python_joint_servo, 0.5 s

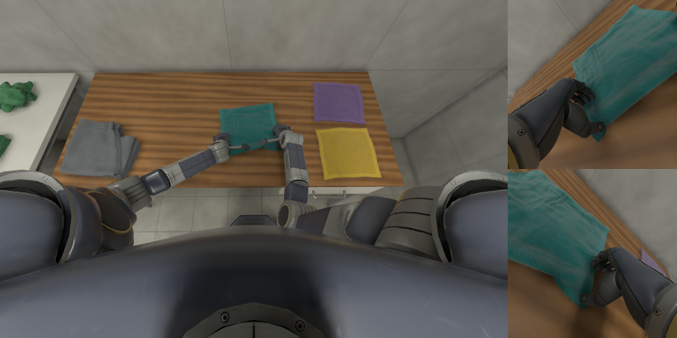R joints -50 22 63 58 -9 -31 -17, 545 -114 819, 6 0 -100, 99 11 6, 61, tips 15 8 125, 21 85 126, 4 84 126, -13 82 122, -28 86 110. L joints 42 33 -103 67 -9 -46 78, 502 126 819, 5 0 -100, -99 -11 -5, 53, tips 15 -13 124, 21 -81 125, 4 -80 125, -13 -80 122, -28 -80 110. Torso joints 766. Base. Head 0 69. Camera 89 1 1601, 36 0 -93, 0 -100 0
right.servo_j([-0.881, 0.386, 1.098, 1.019, -0.163, -0.534, -0.302])
right.gripper.move(0.061)
right.move_thumb(0.015, 0.008, 0.125)
right.move_index(0.021, 0.085, 0.126)
right.move_middle(0.004, 0.084, 0.126)
right.move_ring(-0.013, 0.082, 0.122)
right.move_little(-0.028, 0.086, 0.110)
left.servo_j([0.731, 0.568, -1.790, 1.176, -0.153, -0.809, 1.369])
left.gripper.move(0.053)
left.move_thumb(0.015, -0.013, 0.124)
left.move_index(0.021, -0.081, 0.125)
left.move_middle(0.004, -0.080, 0.125)
left.move_ring(-0.013, -0.080, 0.122)
left.move_little(-0.028, -0.080, 0.110)
torso.move(0.766)
base.move(0.000, 0.000, 0.000)
head.move(-0.001, 1.201)

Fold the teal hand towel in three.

right.servo_j([-0.923, 0.352, 1.105, 1.048, -0.148, -0.537, -0.275])
right.gripper.move(0.042)
right.move_thumb(0.016, 0.029, 0.122)
right.move_index(0.021, 0.073, 0.125)
right.move_middle(0.004, 0.080, 0.124)
right.move_ring(-0.012, 0.082, 0.122)
right.move_little(-0.028, 0.083, 0.109)
left.servo_j([0.759, 0.551, -1.812, 1.194, -0.177, -0.815, 1.375])
left.gripper.move(0.051)
left.move_thumb(0.016, -0.020, 0.123)
left.move_index(0.021, -0.075, 0.125)
left.move_middle(0.004, -0.078, 0.125)
left.move_ring(-0.012, -0.078, 0.122)
left.move_little(-0.028, -0.079, 0.110)
head.move(0.000, 1.199)
